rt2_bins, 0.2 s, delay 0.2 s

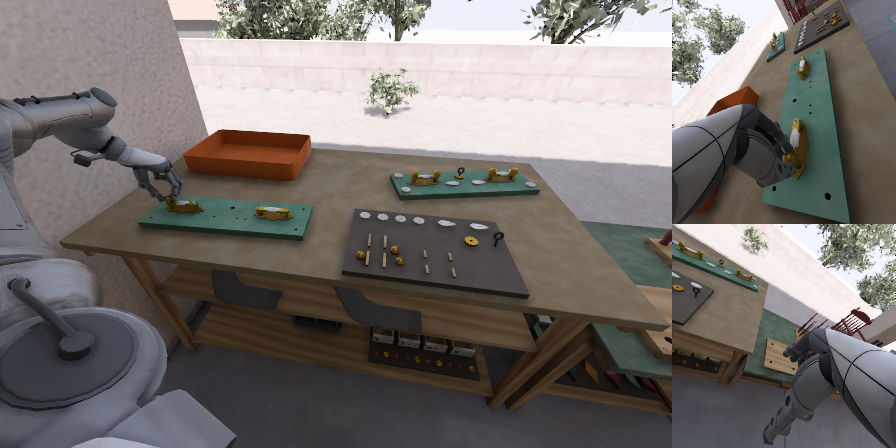R 501 -450 255, 0 0 -100, 100 0 0, 104, tips 9 -10 133, 25 112 135, 7 113 135, -11 113 131. L 453 785 66, 1 0 -100, -79 61 -1, 12, tips 16 -36 134, 25 -66 135, 7 -63 135, -11 -46 60. Base. Head 29 39. Camera 128 44 483, 68 38 -63, 49 -87 0

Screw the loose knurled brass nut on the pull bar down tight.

0 128 128 128 128 128 128 0 128 128 128 128 128 128 128 128 128 128 128 128 128 128 129 128 128 123 255 127 131 129 128 128 128 128 127 129 128 128 128 128 128 128 128 128
